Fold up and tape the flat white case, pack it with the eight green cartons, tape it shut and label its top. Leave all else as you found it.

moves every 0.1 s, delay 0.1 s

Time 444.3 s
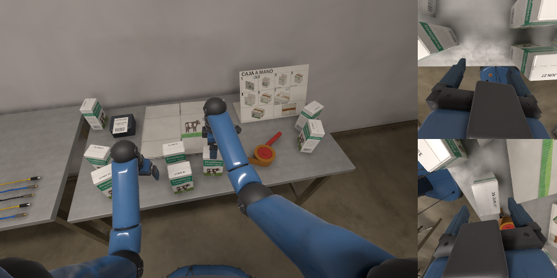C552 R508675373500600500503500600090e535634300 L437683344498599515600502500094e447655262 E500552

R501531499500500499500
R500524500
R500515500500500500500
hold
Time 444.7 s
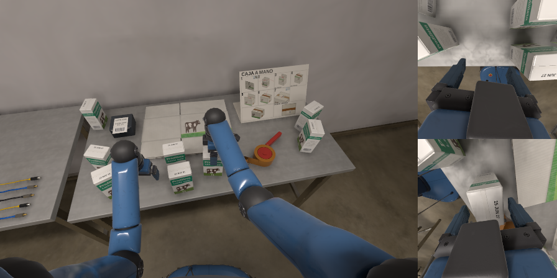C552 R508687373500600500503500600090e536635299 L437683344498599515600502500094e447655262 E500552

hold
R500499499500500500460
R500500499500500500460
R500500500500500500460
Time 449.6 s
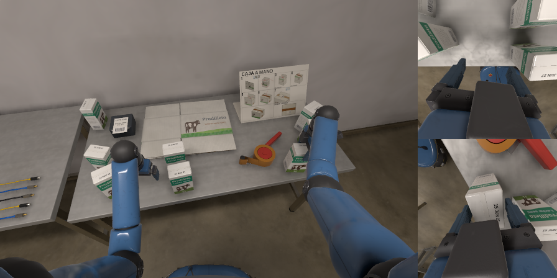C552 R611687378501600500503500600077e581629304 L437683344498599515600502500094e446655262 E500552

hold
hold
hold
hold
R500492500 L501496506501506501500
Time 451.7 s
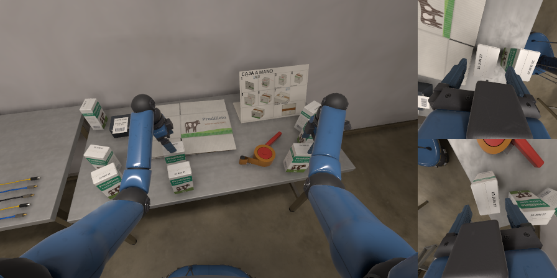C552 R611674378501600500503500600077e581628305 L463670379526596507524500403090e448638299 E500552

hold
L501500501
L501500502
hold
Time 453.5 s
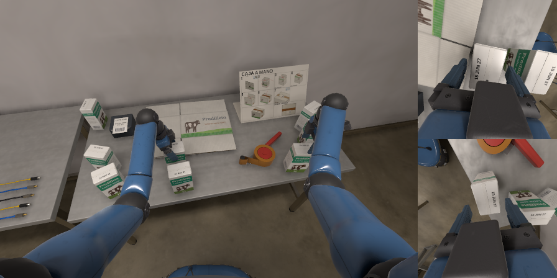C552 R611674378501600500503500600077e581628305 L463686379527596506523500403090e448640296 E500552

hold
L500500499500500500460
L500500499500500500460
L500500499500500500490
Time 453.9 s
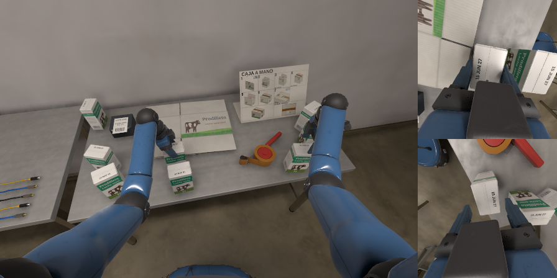C552 R611674378501600500503500600077e581628305 L463686379527596507523500403063e448640296 E500552

L500500499500500500490
L500500499500500500490
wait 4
L500490499
L498478499500499502500
L488461503505497506500
L477448503509495511500
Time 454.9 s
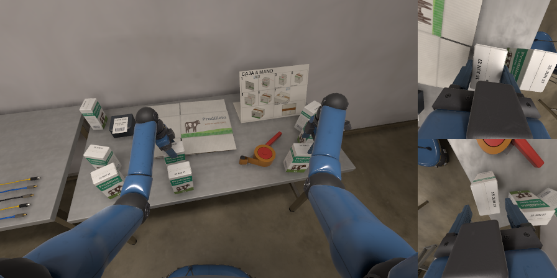C552 R612674378501600500503500600077e582628305 L463683378526596506524499403063e448640296 E500552

L463445501513492515500
L453447500516488517500
L447450498516486515500
L444451496516486511500
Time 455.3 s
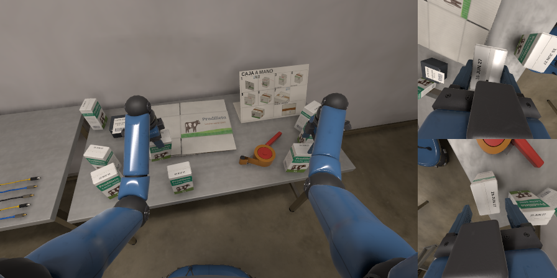C552 R611674378500600500503500600077e581628305 L448663379503597524533522408063e447642293 E500552

L442455493514485508500
L439459490513484507500
L438465485511483507500
L437471480508481506500
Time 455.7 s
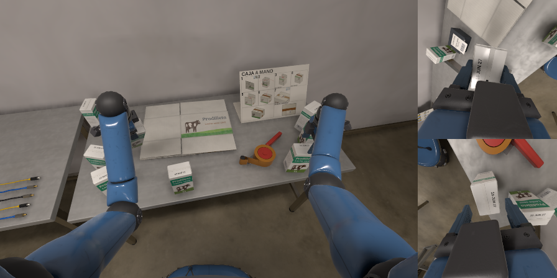C552 R612674378501600500503500600077e582628305 L423646376483590541548543424063e442643291 E500552

L437478475506480506500
L437485471505478505500
L440495465502476504500
L444505462500475502500
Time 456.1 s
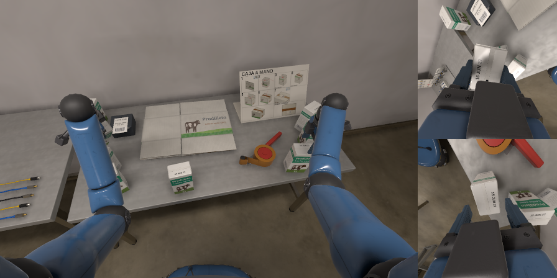C552 R612674378501600500503500600077e582628305 L395638366465585539565552445063e434644288 E500552

L452517460500474498500
L459527460501473494500
L468538462502474489500
L477545465504475484500
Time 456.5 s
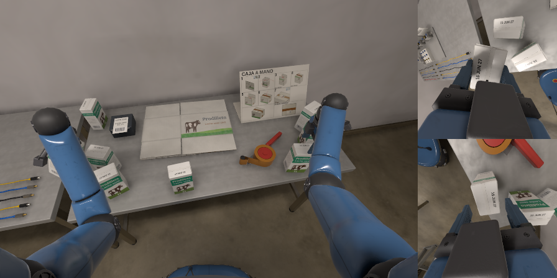C552 R612674378501600500503500600077e582628305 L374647350458588523584547474063e428646282 E500552

L486547470507477479500
L491544475509479477500
L496538482509483480500
L499533487508487485500
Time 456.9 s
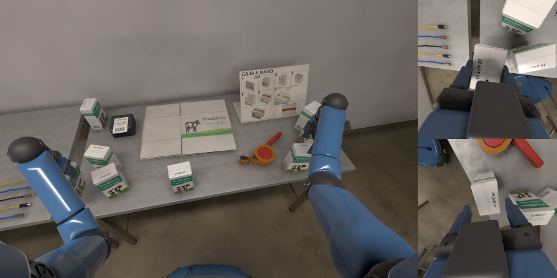C552 R612674378501600500503500600077e582628305 L366669337481596521598517509063e425649271 E500552

L500526493505492492500
L501521496502496496500
L501512499
L501508499500500500515
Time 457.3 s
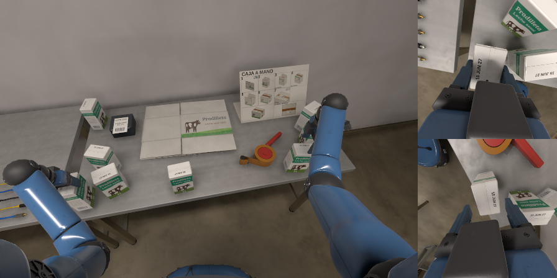C552 R612674378501600500503500600077e582628305 L365683334493596527597500524063e425651266 E500552

hold
L501500499
L501500499
hold
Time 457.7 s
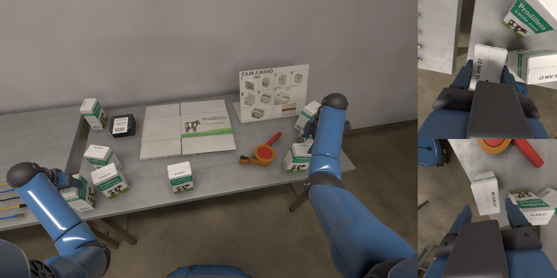C552 R611674378501600500503500600077e581628305 L365686334493596527597500524063e425651266 E500552

hold
hold
hold
hold
hold
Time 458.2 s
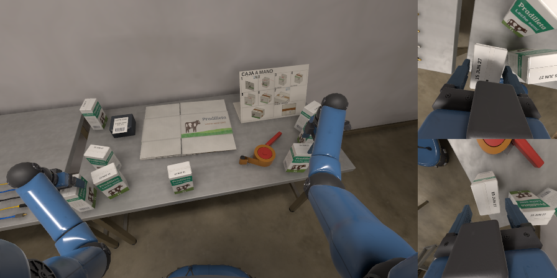C552 R611674378501600500503500600077e581628305 L365686334493596527597500524078e425651266 E500552

hold
hold
R489500500500506501500 L500491500
R476500500501514501500 L500481500
R461500501501523501500 L500471500
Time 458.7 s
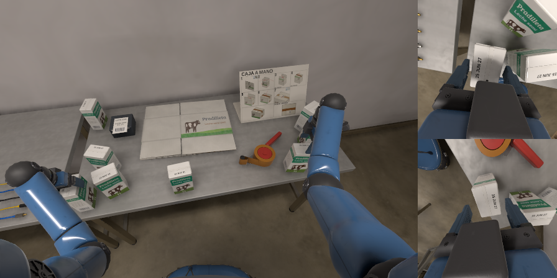C552 R608674378500600500509500600077e581628305 L365683334493596527597500524078e425651266 E500552

R449501501502529502500 L499468500
R445502500502531502500 L499477500
R445503499502532502500 L500490499
R445503498501532502500 L500496500
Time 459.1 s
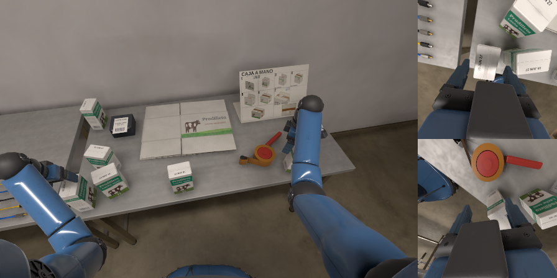C552 R587674379498600503550498586077e571634302 L365672334493596527597500524078e422649268 E500552

R446503496501531503512
R447502496501531503500
R446503494500532503500
R446502493500531504500
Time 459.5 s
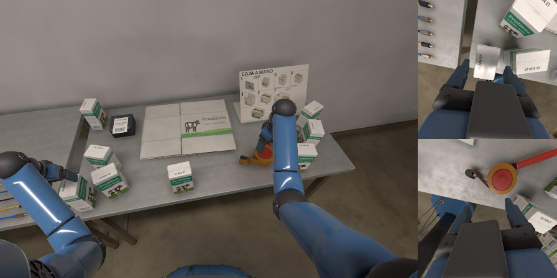C552 R563676377498600506585499553081e561639297 L365672334493596527597500524078e422649269 E500552

R446501492500531504500
R447501490499531504500
R447501489499531504500
R447500489499531503500
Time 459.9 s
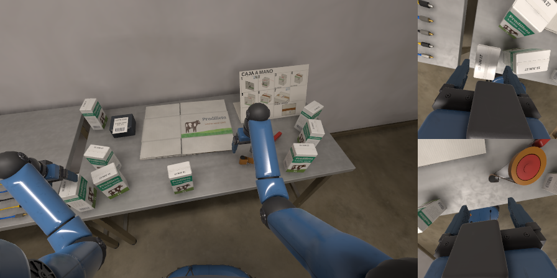C552 R539676373496600507600504509089e552642294 L365672334493596527597500524078e422649269 E500552

R448499488499531503500
R448498486499531504500
R448497485499531504500
R449496484499530504500
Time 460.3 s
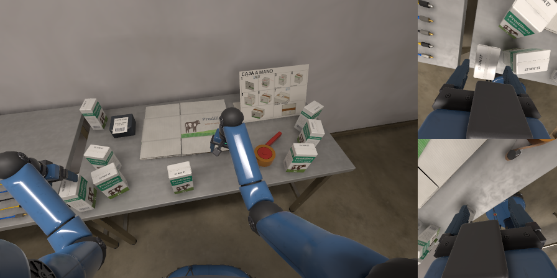C552 R516676368495600508592508463089e543642291 L365672334493596527597500524078e422649269 E500552

R449495484499530504500
R449495483499531504500
R450494481498531503500
R450493480497531502500
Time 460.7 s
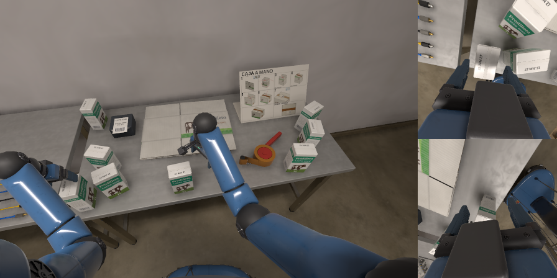C552 R493674360494599510565511425089e534642288 L365672334493596527597500524078e422649269 E500552

R453492480496530502500
R462493482496525501500
R474494487497518501500
R487497493498509501500
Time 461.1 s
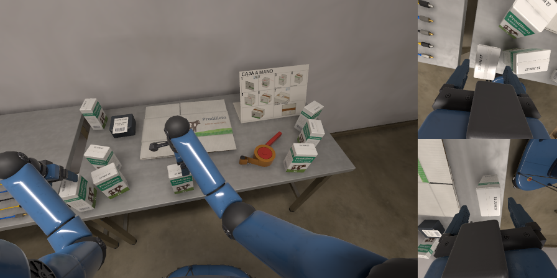C552 R475671352496600506530507405089e524638288 L365672334493596527597500524078e422649269 E500552

hold
hold
R501500500500500500500
R500501500
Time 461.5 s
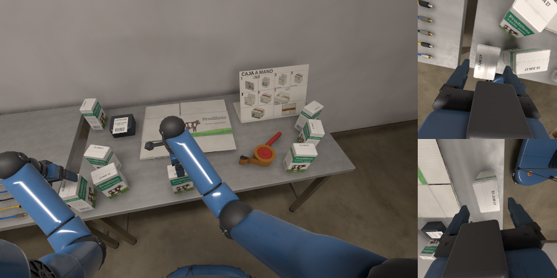C552 R473671351496600505525506403089e522637288 L365672334493596527597500524078e422649269 E500552

R499504500
R500509500499500499500
R500517500498500499500
R500523500498500499500
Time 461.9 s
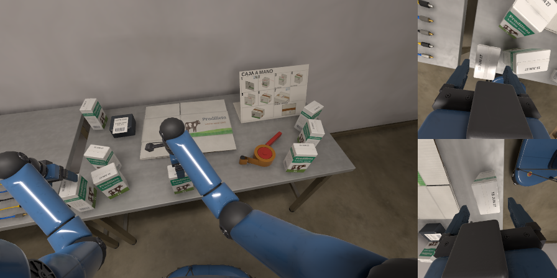C552 R473674352497600504525505403089e522637288 L365672334493596527597500524078e422649269 E500552

R500526500498500498500
R500525500498499498500
R500519500498499499500
R500512500499500499500
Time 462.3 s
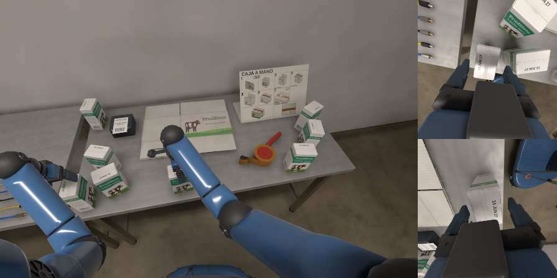C552 R472685351499600501526501403089e521637288 L365672334493596527597500524078e422649269 E500552

R500506500
hold
hold
R500499499500500500460
R500499499500500500460
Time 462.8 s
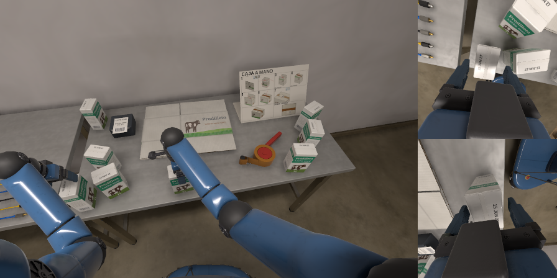C552 R472687352500600500526500403089e521637289 L365672334493596527597500524078e422649269 E500552

R500500500500500500460
hold
hold
R500499500500500500460
R500499499500500500490
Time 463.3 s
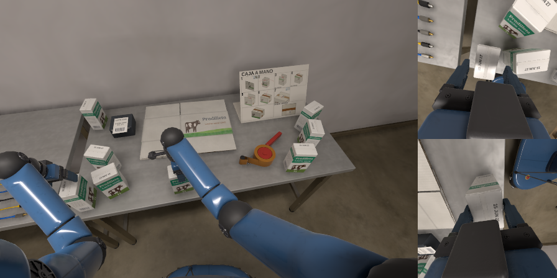C552 R472687352500600500526500403067e521637289 L365672334493596527597500524078e422649269 E500552

R500499499500500500490
R500499499500500500490
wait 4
R501489500
R503478500501500501500
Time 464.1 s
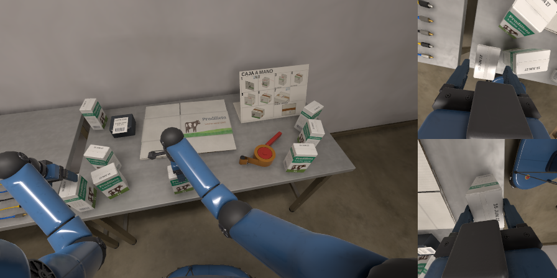C552 R472687351500600500526500403067e521637289 L365672334493596527597500524078e422649269 E500552

R513470504504500502460
R526466508508499503490
R544466511511499504490
R558472512513500505490
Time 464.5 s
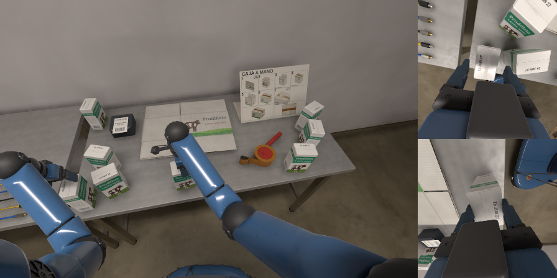C552 R479677353498600505526506404062e525639287 L365672334494596527597500524078e422649268 E500552

R564476510513500504500
R564477508513500503500
R563476507512501502500
R561475505511501501500
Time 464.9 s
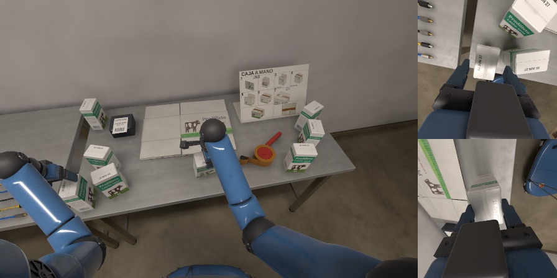C552 R504667357492597524526525407062e539648279 L365672334494596527597500524078e422649268 E500552

R549478502509501501500
R535483501507501501500
R518489501504500500500
hold
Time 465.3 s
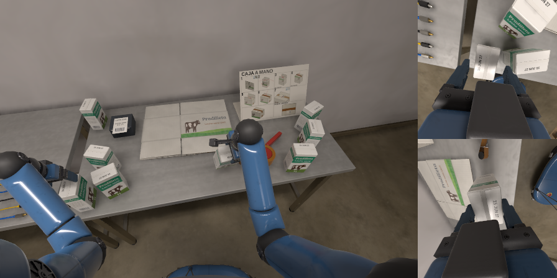C552 R526660359491593535524536410062e548651274 L365672334493596527597500524078e422649268 E500552

hold
R498496499502500501500
hold
hold
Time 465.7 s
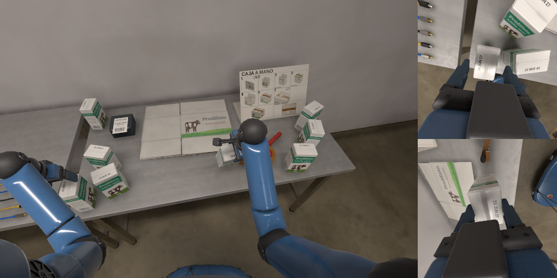C552 R528659359491593536524537410062e549651274 L365672334493596527597500524078e422649268 E500552

R501496499 B503500500
B507502500
B511504499
B516505499
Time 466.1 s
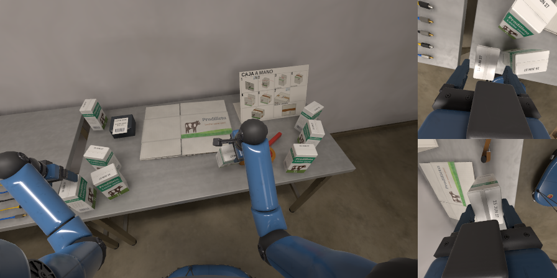C552 R528659359491593536524538410062e548651275 L365671335493596527597500524078e421649269 E500552

R498497501502500500500 B520506500
B524507500
B527509499
B531510499
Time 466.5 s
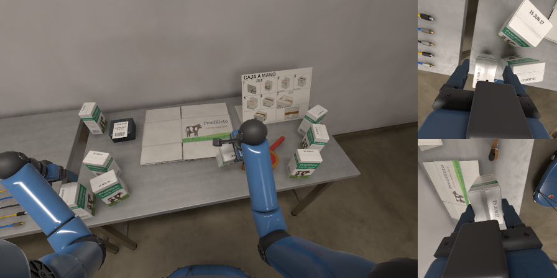C552 R528659359491592537524538411062e549651274 L365672334493596527597500524078e422649269 E500552

B533510499
B535511499
B536512499
B537512499
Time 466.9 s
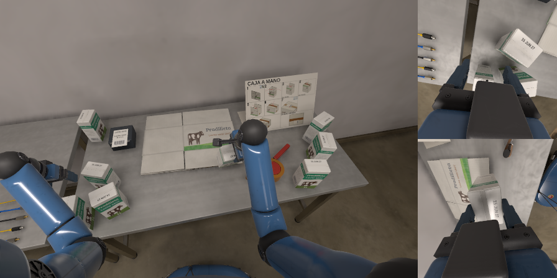C552 R528659359491593537524538411062e549651274 L365672334493596527597500524078e422649269 E500552

B537511499
B537512499
B536512499
B534511499
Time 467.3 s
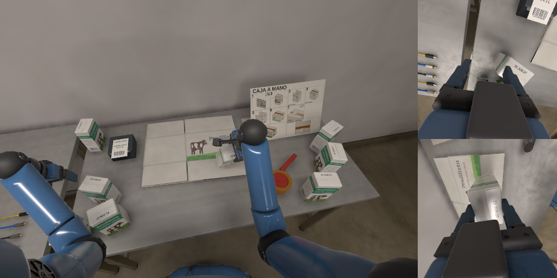C552 R528659359491593537524538411062e549651274 L365672334493596527597500524078e422649268 E500552

B532510499
B530509499
B526508499
B522507500
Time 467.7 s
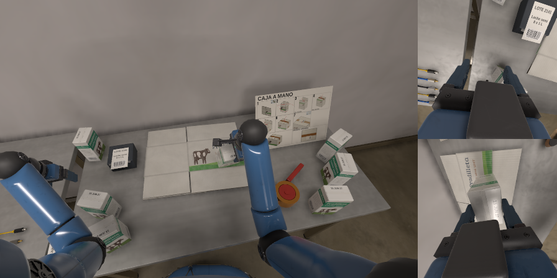C552 R528659359491593537524538411062e549651274 L365672334494596527597500524078e422649268 E500552

B519506500
B515505500
B510503499
B505502500
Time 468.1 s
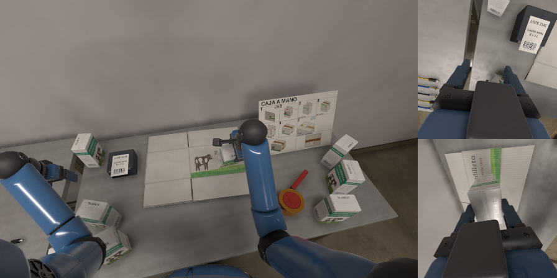C552 R528659359491593537524538411062e549651274 L365672334493596527597500524078e422649268 E500552

hold
hold
hold
hold
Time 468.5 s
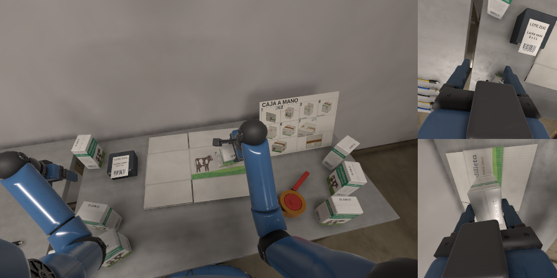C552 R528659359491593537524538411062e549651274 L365672334493596527597500524078e422649268 E500552

hold
hold
R511500503500500500500
R525503508499501499500
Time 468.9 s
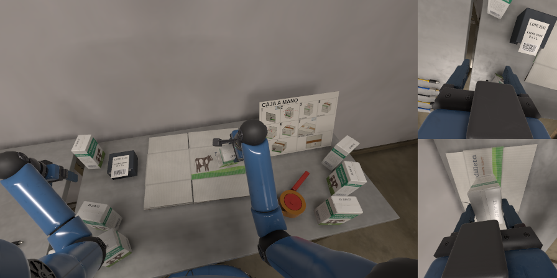C552 R528659359491593537524538411062e549651274 L365672334493596527597500524078e422649268 E500552

R541507514498501498500
R552510519497501498500
R558511520495502498500
R559510519494501498500
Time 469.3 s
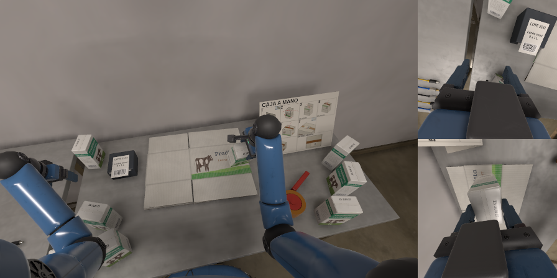C552 R544664366493595532524532409062e554650279 L365672334494596527597500524078e422649269 E500552

R559508517493500498500
R559507515493500498500
R559507514492500498500
R559507514492500498500
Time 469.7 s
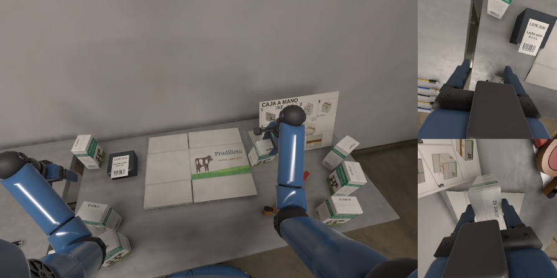C552 R570670373497598520524520405062e562644289 L365672334493596527597500524078e422649268 E500552

R560505514493500499500
R560505513493499499500
R558505512494499498500
R554506510495499498500
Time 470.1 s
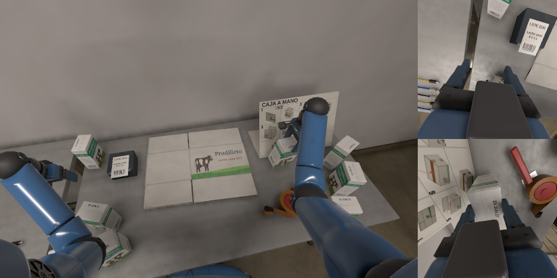C552 R596675380498600507525507404062e574634301 L365672334493596527597500524078e422649268 E500552

R543509507497499499500
R530512504498500499500
R516514502
R506513500499500500500
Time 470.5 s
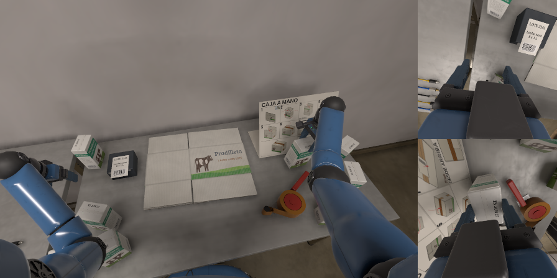C552 R615682383500600501526501403062e584623309 L365672334493596527597500524078e421649268 E500552

R500509499
R499514498499499500515
hold
hold
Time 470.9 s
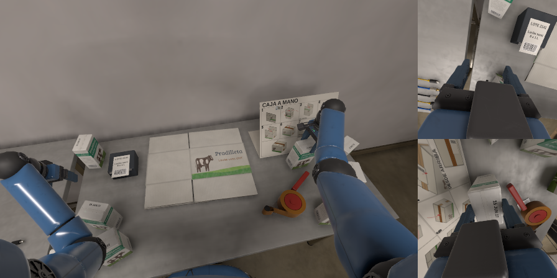C552 R619684385501600501526500403063e587619313 L366672335494596528597500524078e423649270 E500552

hold
hold
hold
hold
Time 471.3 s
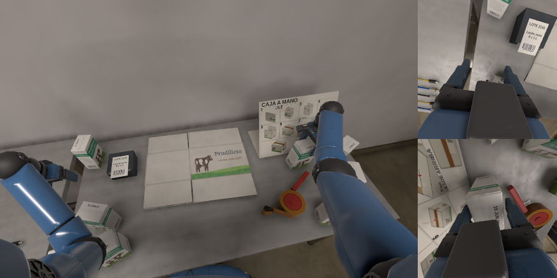C552 R617688384500600500527500404077e585619311 L365672334493596527597500524078e421649268 E500552

hold
hold
hold
hold
